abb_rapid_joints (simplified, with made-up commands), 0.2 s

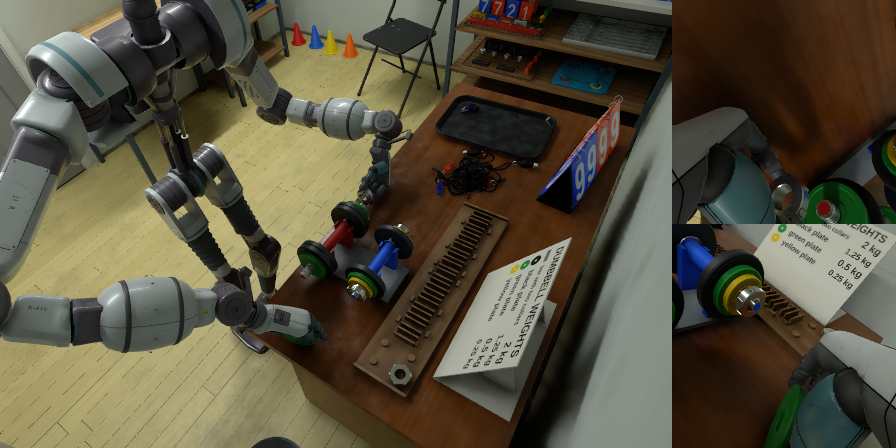R joints 81 64 -111 115 29 -29 64, 538 -220 55, -6 13 -99, 91 42 0, 73, tips 21 -6 153, 21 121 155, 9 55 93. L joints -3 25 16 104 81 -94 82, 431 280 78, 1 -100 0, -17 0 99, 26, tips 22 -25 153, 23 -87 154, 9 -56 78. Torso joints 551. Base. Camera 990 -549 1090, -42 50 -75, 82 56 -9
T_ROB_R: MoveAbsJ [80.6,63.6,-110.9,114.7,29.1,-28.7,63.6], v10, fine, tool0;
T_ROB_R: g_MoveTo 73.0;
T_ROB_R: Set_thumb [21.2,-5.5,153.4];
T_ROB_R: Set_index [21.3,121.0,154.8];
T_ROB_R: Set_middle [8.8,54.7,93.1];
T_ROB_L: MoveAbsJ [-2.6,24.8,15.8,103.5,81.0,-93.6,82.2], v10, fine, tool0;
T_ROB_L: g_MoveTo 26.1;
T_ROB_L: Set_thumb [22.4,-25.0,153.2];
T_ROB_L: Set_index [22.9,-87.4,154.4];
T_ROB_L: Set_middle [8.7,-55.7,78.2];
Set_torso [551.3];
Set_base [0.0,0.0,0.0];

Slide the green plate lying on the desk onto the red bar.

T_ROB_R: MoveAbsJ [80.5,63.5,-110.8,114.7,29.1,-28.7,63.6], v10, fine, tool0;
T_ROB_R: g_MoveTo 72.8;
T_ROB_R: Set_thumb [21.3,-5.0,153.4];
T_ROB_R: Set_index [21.4,120.6,154.9];
T_ROB_R: Set_middle [8.8,54.8,92.5];
T_ROB_L: g_MoveTo 10.8;
T_ROB_L: Set_thumb [26.9,-65.3,140.8];
T_ROB_L: Set_index [28.9,-49.4,140.5];
T_ROB_L: Set_middle [8.7,-55.8,78.1];
Set_base [-0.1,0.0,0.0];
